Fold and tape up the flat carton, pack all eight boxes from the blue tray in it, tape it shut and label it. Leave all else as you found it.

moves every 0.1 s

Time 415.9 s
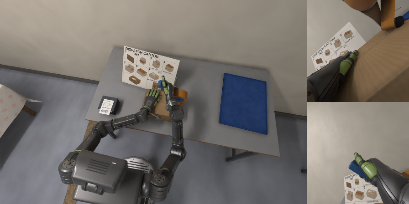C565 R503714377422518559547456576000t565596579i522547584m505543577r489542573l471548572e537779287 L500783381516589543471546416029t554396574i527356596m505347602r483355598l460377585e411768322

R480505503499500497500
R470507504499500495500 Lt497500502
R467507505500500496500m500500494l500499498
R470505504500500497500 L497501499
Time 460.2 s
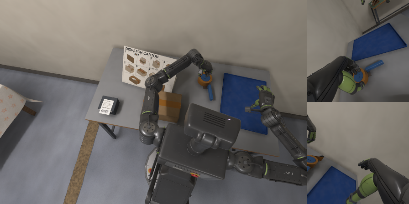C565 R646721359515587547525451583096t515488623i521606624m504606625r488607621l473603603e671702249 L582742412501600499401500485030t515476624i521431625m504431625r488430621l473428609e494718376

B465543522
B462547524
B460550525
B459552526
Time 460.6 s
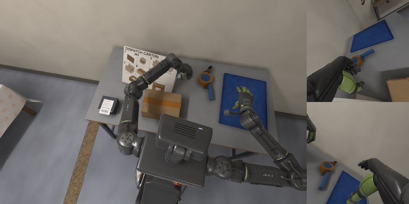C565 R615721357511587548519451585096t515488623i521606624m504606625r488607621l473603603e648702249 L548742404501600499402500479030t515476624i521431625m504431625r488430621l473428609e463718363

B457554527
B455555528
B454556529
B455556529
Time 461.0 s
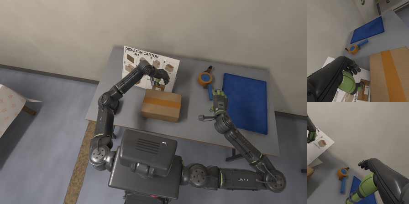C565 R579721351507587549512451586096t515488623i521606624m504606625r488607621l473603603e621702247 L508742393501600499405500470030t515476624i521431625m504431625r488430621l473428609e427718345

B455556528
B456554527
B457553527
B459551527
